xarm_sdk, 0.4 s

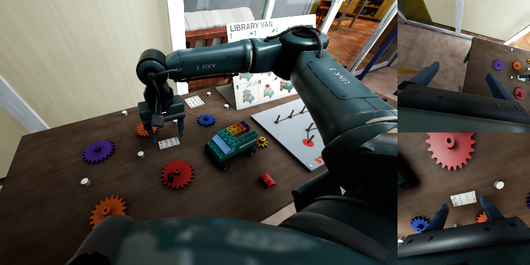R 444 -95 42, 0 0 -100, 10 100 0, 74. L 368 402 340, 56 1 -83, 0 -100 -1, 110. Base. Head -26 46. Camera 102 -35 398, 63 -30 -72, -44 -90 0
right.set_servo_cartesian([443.7, -94.7, 41.6, -179.8, 0.2, 174.3])
right.set_gripper_position(569)
left.set_servo_cartesian([368.3, 401.5, 340.2, -179.4, -34.3, -0.3])
left.set_gripper_position(850)
base.move(0.0, 0.0, 0.0)
head.move(-25.8, 45.9)

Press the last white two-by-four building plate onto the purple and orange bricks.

right.set_servo_cartesian([444.4, -94.7, 14.2, -179.8, 0.3, 174.3])
left.set_servo_cartesian([368.6, 401.4, 340.2, -179.3, -34.3, -0.3])
head.move(-25.7, 45.9)
